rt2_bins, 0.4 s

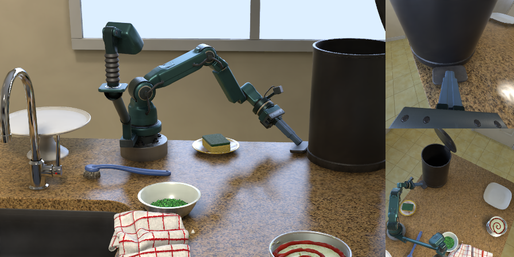R 480 64 29, 69 -45 -56, -55 -84 0, 0. Camera 321 -1866 720, -8 94 -32, 100 9 -1

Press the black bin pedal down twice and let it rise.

0 128 128 138 128 128 128 254
